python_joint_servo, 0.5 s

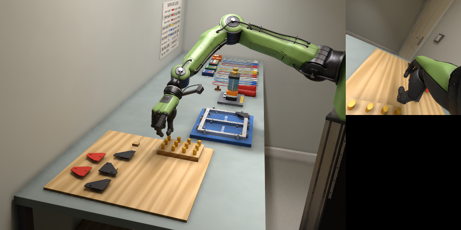R joints -38 112 85 16 111, 541 -483 99, 19 12 -97, 97 13 20, 17, tips 16 24 112, 16 69 112, 6 43 70, -10 40 63. Torso joints 646. Base. Camera 1400 165 592, -76 -55 -36, -61 79 7
arm.servo_j([-0.657, 1.955, 1.486, 0.272, 1.933])
arm.gripper.move(0.017)
arm.move_thumb(0.016, 0.024, 0.112)
arm.move_index(0.016, 0.069, 0.112)
arm.move_middle(0.006, 0.043, 0.070)
arm.move_ring(-0.010, 0.040, 0.063)
torso.move(0.646)
base.move(0.000, 0.000, 0.000)

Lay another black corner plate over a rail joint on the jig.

arm.servo_j([-0.551, 1.734, 1.705, -0.238, 1.832])
arm.gripper.move(0.035)
arm.move_thumb(0.015, 0.012, 0.111)
arm.move_index(0.015, 0.082, 0.112)
arm.move_middle(0.006, 0.043, 0.074)
arm.move_ring(-0.010, 0.040, 0.066)
